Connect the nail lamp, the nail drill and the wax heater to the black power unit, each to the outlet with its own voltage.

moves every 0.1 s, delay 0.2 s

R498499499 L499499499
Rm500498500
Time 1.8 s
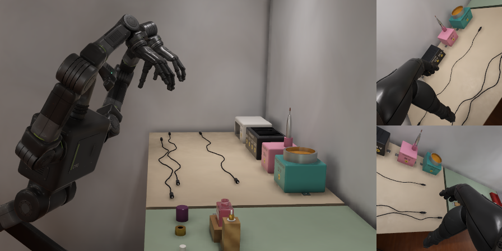C512 R472545634500600500594500466096t515488623i521606624m504606625r487607622l472604602e417531578 L478545720500600500406500534096t515512623i521394624m504394625r487393622l472396602e420549775

Ri498500500m500481499r500489501l500498501
Ri496500500m500456485r500458494l502476507
Ri495500500m502444462r502436467l506446496
Rm502458456r503448447l507438468 L498498500
Ri498500500m502481468r502475456l504462454
Rl502488462
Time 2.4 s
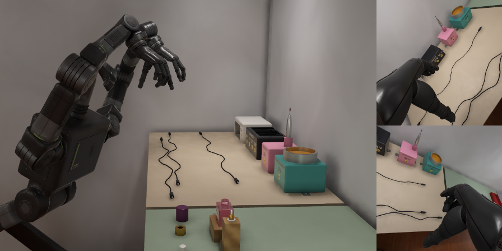C512 R471545634500600500594500466076t515488623i517605624m505553600r488551604l476564606e417531578 L478546720500600500406500534096t515512623i521394624m504394625r487393622l472396602e420549775

Rm500499494l500500484
Rm500500495r500501495l501500494
Rl500500498 Lm500502500
R499499500 Li498500500m500519499r500511501l500502501
Li496500500m500544485r500542494l502524507
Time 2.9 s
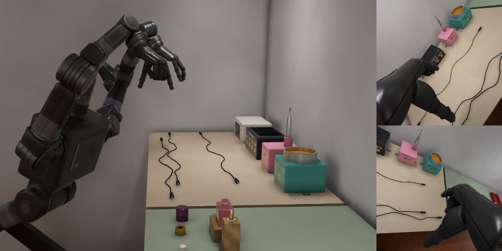C512 R472545634500600500594500466072t515488623i516605624m506543575r490539568l479539560e417531578 L478545720500600500406500534096t515512623i521394624m504394625r487393622l472396602e420549775

Li495500500m501555462r502564467l506554496
Lm502542456r503552448l507562468
Li498500500m502519468r502525456l504538454
Ll502512462
Lm501501494r500500495l500500484
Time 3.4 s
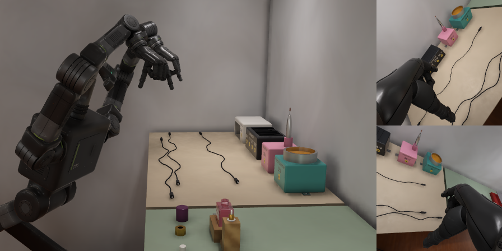C512 R472545635500600500594500466072t515488623i516605624m506543574r490540566l478539560e417531578 L478545720500600500406500534072t515512623i516396624m505454586r490460582l478458587e420549775

Lm500500495r500499495l501500495
R498497499 L498497499
R497492500500500499500e500496501 L497493500500500499500e498494501
R496486500e500490502 L496487500l500500499e495488503
R495481501e498484502 L495481500e493480504
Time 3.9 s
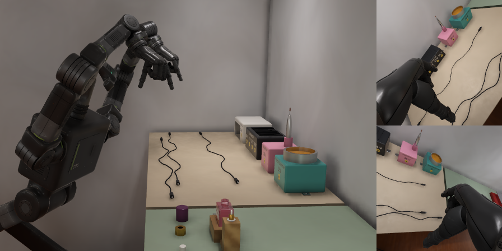C512 R472544634500600500594500466072t515488623i516605624m506543574r490540566l478539560e417531579 L477545720500600500406500534072t515512623i516395624m506457574r490460567l479461560e420549775

R495477500e497479502 L495478500e492474504
R497474500e495476503 L497474500e491469503
R498469499500500499500e494474505 L498469500500500499500e491465501
R499469499e494474506 L499468500e491465500
R499473499e495475505 L499472499e492468501
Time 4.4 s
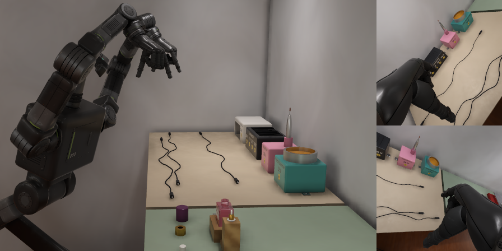C512 R470534635501600500594499466072t515488623i516605624m506543574r490540566l478539560e416523580 L476535721501600500406501534072t515512623i516395624m506457574r490460566l479461560e416539776

R499475499e494475504 L499475499e493470502
R499476500e494476504 L499476499e493471503
R499477499e494476504 L499476499e494471503
R499477499e495476504 L499476499e494471502
R499477498e495476503 L499477499e494472502
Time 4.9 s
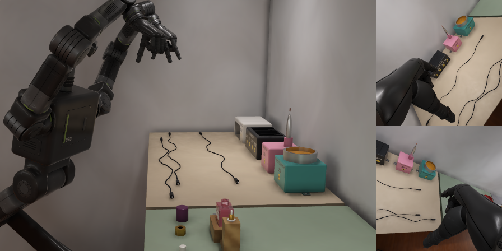C512 R470521635501600500594499466072t515488623i516605624m506543574r490540566l478539560e413511581 L476522721501600500406501534072t515512623i516395624m506457574r490460566l479461560e412523776

R499475499e495476504 L500475499e494471501
R500477499e495477504 L500477499e495472501
R500478499e495477504 L500477499e495473501
R500477499e496477504 L500476499e496473501
R500477499500500500500e496477504 L500476499e496472501
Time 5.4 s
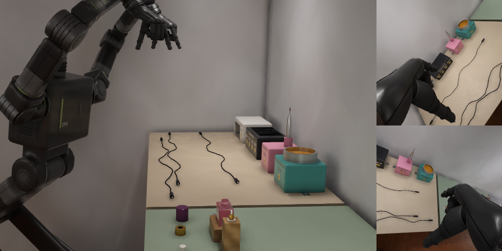C512 R470510635501600500594499466072t515488623i516605624m506543574r490540566l478539560e410500583 L476512721501600500406501534072t515512623i516395624m506457574r490460566l479461560e409509777

R500476499e496477504 L500476498e496472501
R500476498e496476504 L500476498e496472500
R500476498e496477504 L500475498e497472500
R501477498e497477504 L500476499500500501500e498473500
R501477498e497477504 L501476498e498473500
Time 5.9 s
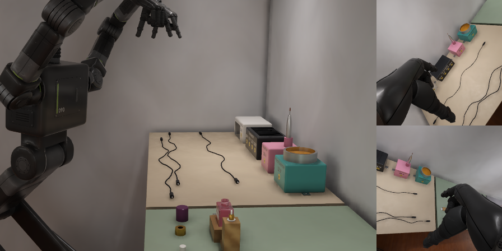C512 R470499635501600499594499466072t515488623i516605624m506543574r490540566l478539560e408489584 L476501721501600500406501534072t515512623i516395624m506457574r490460566l479461560e407496777

R501478498e497478503 L501478498e498475501
R501478498500500501500e498478503 L501478498e498475501
R501476498e498477504 L500476499e498474501
R500476498e498476503 L501475499e499473500
R500477499e498477502 L501476498e499474500
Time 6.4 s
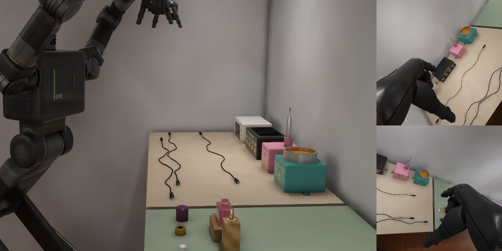C512 R471489635500600499594499466072t515488623i516605624m506543574r490540566l478539560e406478586 L477490721500600500406500534072t515512623i516395624m506457574r490460566l479461560e406483777

R500481499e499479500 L501480498e500476502
R501485498e500482499 L500484498e500480503
R501490498e501488499 L501490499e501487503
Le502495501
hold
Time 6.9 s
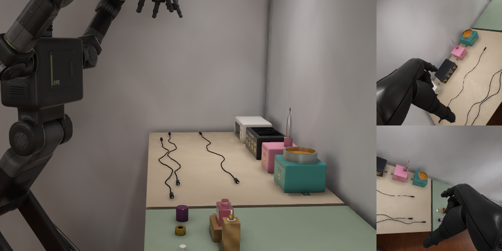C512 R471480635500600499594500466072t515488623i516605624m506543574r490540566l478539560e406468586 L477481721500600500406500534072t515512623i516395624m506457574r490460566l479461560e406471777

hold
L499497498500500500500
hold
hold
B502500502
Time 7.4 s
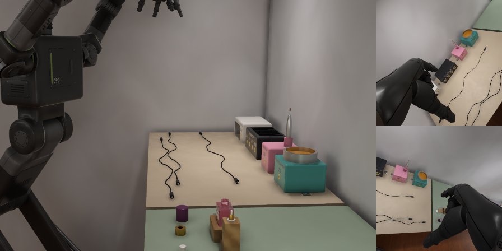C512 R471480635500600499594500466072t515488623i516605624m506543574r490540566l478539560e406467586 L477480720500600500406500534072t515512623i516395624m506457574r490460566l479461560e406470777

B510501509
B521502519
B534503531
B544504540
R506501497501500501500 B553506548
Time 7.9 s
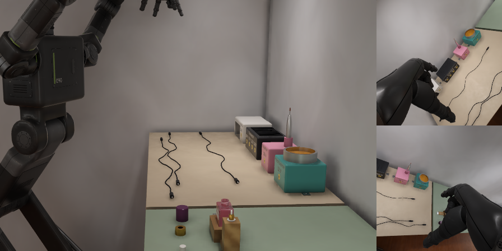C512 R476479637501600499595499469072t515488623i516605624m506543574r490540566l478539560e412467586 L479480723501600500405501531072t515512623i516395624m506457574r490460566l479461560e407469777

B558507552
R500499500 B560508555
B560508555
B558507553
B553506548
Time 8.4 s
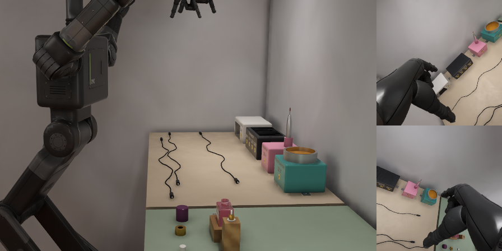C512 R510480652500600500599500487072t515488623i516605624m506543574r490540566l478539560e451467590 L497480737500600500401500513072t515512623i516395624m506457574r490460566l479461560e414470777

B545505541
B536504533
B525502523
B512501511
hold
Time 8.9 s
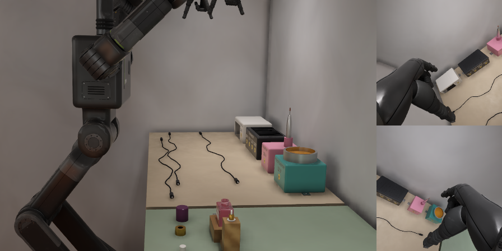C512 R535480669499600500600501502072t515488623i516605624m506543574r490540566l478539560e488467599 L509481751500600500400500498072t515512623i516395624m506457574r490460566l479461560e421470779

hold
hold
hold
hold
hold
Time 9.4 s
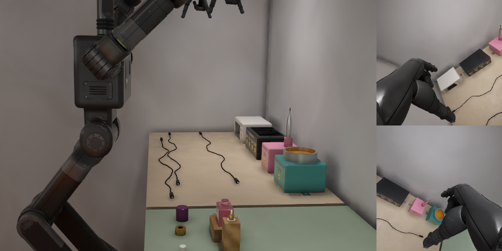C512 R533479670500600500600500503072t515488623i516605624m506543574r490540566l478539560e492467600 L507480752501600500400501497072t515512623i516395624m506457574r490460566l479461560e421470779

hold
hold
hold
R499506496502503502500t500504501i500497501e499499497 L507509500502501499500t500496501i500503501
R500514494504506505500t500509501i500491501e498498492 L517521502503502497500t500491501i500509501
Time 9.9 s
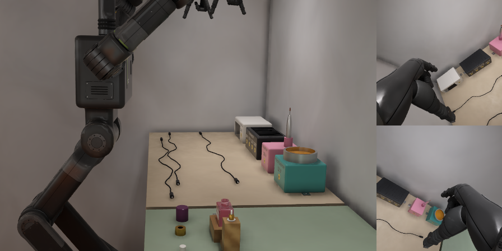C512 R535480670500600500600500503072t515488623i516605624m506543574r490540566l478539560e492467601 L509480752500600500400500497072t515512623i516395624m506457574r490460566l479461560e422469779

R502522491505510507500t500511501i500489501e497498488 L527536504504503495500t500489501i500511501
R502525490506511508500t500512500i500488500e498500487 L532543504505505494500t500488500i500512500
R501529489507513509500t500511496i499488491e502505486 L534551503506507493500t500489496i499512491
R500531487507515511500t500512489i500487485 L535556501506509491500t500488489i500513485
R500534486507518511500t501512483i501489484 L534561500506510489500t501488483i501511484
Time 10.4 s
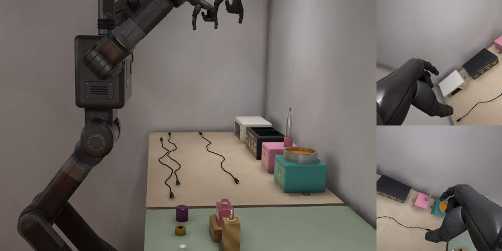C512 R535488668491599507599509491051t515501624i516591625m506543574r490540566l478539560e491466597 L519494754506600505400506502051t515499624i516409625m506457574r490460566l479461560e424474782

R500535486507519512500t500509486i501490490 L533563500504511489500t500491486i501510490
R500535486507520511500t500510491i501489496 L530564500502512487500t500490491i501511496
R500535486507520511500t501510497i501491499 L527565500500513486500t501490497i501509499
R500534486506520511500t501506499 L522566498497513484500t501494499
R499533486505521511500 L518566497494513482500
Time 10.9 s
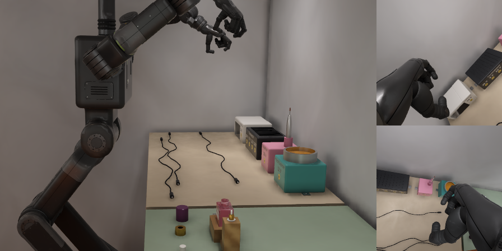C512 R534504663478595523589529465024t516519607i517572608m506543574r490540566l478539560e495473589 L535523755525596509405523520024t516481607i517428608m506457574r490460566l479461560e431488791

R499531486503521511500 L512563493493512482500
R499531487503522510500 L507561490494511482500e491596505
R499531487502522510500 L502562483496511481500
R499531487501522510500 L499564478499511480500
R499531487500522509500t499496500e504509495 L496564470503511480500t499503500i500502500
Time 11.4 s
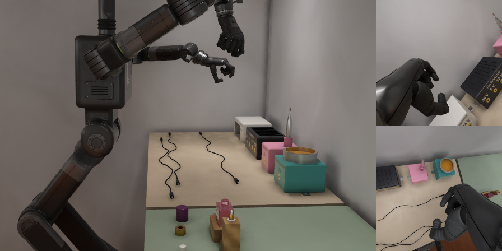C512 R534520658474588539566546440018t517523606i517568607m506543574r490540566l478539560e498480583 L543553752551586494420550535018t517477606i517432607m506457574r490460566l479461560e430524798

R499530489499522509500t500502499i501494498m500500499r500501498l501501499 L495563465506512480500t500496499i501508497m500500498r500500498l500499498
R499531490498522508500t500498500i500499500m500500501r500501500l501500500 L495561462509513480500t500499500i500500501m500500501r500500499l501500500
R500530490497522508500t501503500i500501500m500500501 L496558463512514481500t501497501i500498501m500500501
R500530491496522508500t500503500i500499500m500501500r500499500 L498553466514514483500r500500501l500500501
R500530491495522508500t501511497i502491496m500500497r500500497l500500498 L500548470515515485500
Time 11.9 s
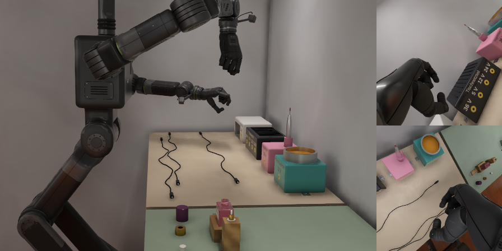C512 R534534653477585547533552421017t517522606i518566607m506543574r490541566l479539559e501486581 L542582738574566488448568553015t517475606i518435607m506457574r490460565l479461559e425558790

R500530491494522507500t500501500i500501500m501500500r500499500l500501500 L501541477516516488500t500499500
R500530491494522506500t500499501m500500501r500500501l500500501 L500536482517517490500
R501529490493522506500l500500501 L500531490517518491500
R501529490493522506500i499502501 L499528496517520493500
R501528490492522506500e506509508 L499525505519523494500
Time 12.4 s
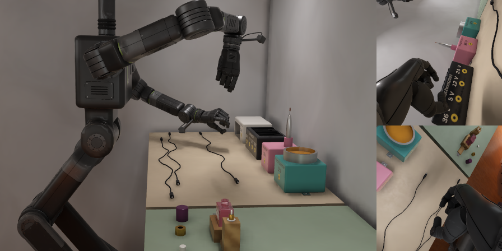C512 R535549649484587547496547412014t517527606i518567607m506543574r490540566l479539560e504491582 L543603725583552482480559578015t517474607i517432608m506457574r490460566l478461559e434563787

R501528490491521505500 L499522512520524496500
R501528490491521504500 L499518520521526498500
R501528490490521504500 L498514527522526500500
R502528489490522503500 L497508533523526502500
R502528489489521503500 L496503537524525504500
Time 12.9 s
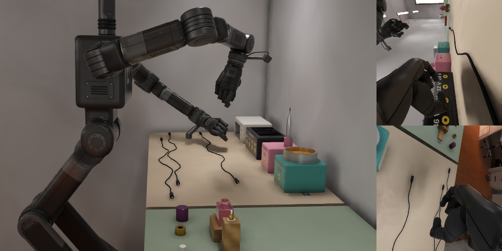C512 R536563645492592538461532414015t517526606i517568608m506544574r490540566l479539560e507496585 L543614730578553467518531593015t517474607i517432608m506457574r490460566l478461560e448555789

R502528489489521502500 L495499540525523507500
R502528489488520502500 L493498543525522508500
R502529489487520501500 L491497544526521510500
R501529490487519501500 L488497545526521511500
R502529490486519500500 L486496546526519512500
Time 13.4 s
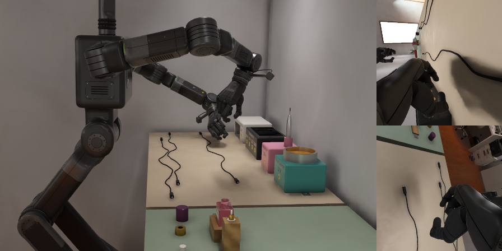C512 R538577639499598522432515428015t517526606i517568608m506544574r490540566l479539560e510503590 L540616749559573465552499585015t517474607i517432608m506457574r490460566l478461560e458545789

R502530490486519499500 L484496546526519513500
R501531490485519498500 L483495545526518514500
R501531490485518498500 L482496544526518515500
R500532490484517498500 L480498543526518516500
R500532490484516497500 L479500541525518517500
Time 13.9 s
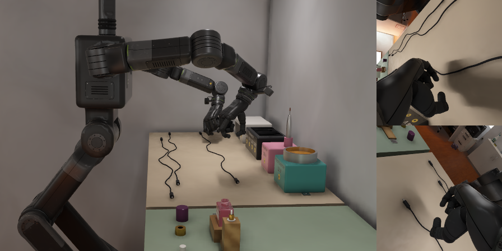C512 R539592634503600498413501451015t517526606i517568608m506544574r490540566l479539560e513512597 L532616772533593486578482560015t517474607i517432608m506457574r490460566l478461560e466538787

R499532491484515496500 L478500539525517517500
R499530491485514495500e499527514 L478501537524516518500
R498527492487512495500e499529511 L480499532522515517500
R498524492489511495500e498527507 L483499528519514516500
R498520493491509496500e498521509 L488497522516512513500
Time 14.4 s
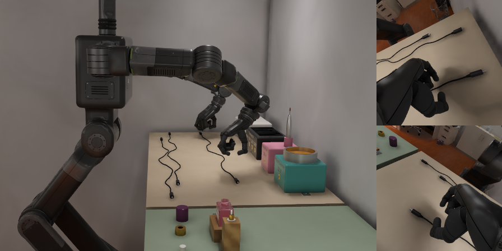C512 R540607629504596472403497475015t517526606i517568608m506544574r490540566l479539560e514524606 L521616794506598520595488530015t517474607i517432608m506457574r490460566l478461560e473535784

R498517494492507497500 L491496517513509511500
R498510497495504498500 L495496510508505506500
L497498503
hold
hold
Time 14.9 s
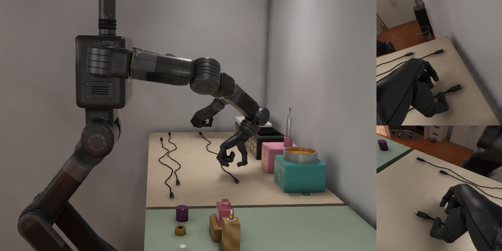C512 R539615626505591459401499487015t517526606i517568608m506544574r490540566l479539560e513534609 L516615804494591540599500515015t517474607i517432608m506457574r490460566l478461560e477536780

hold
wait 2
R498498498 L498498498
hold
L498498498
hold
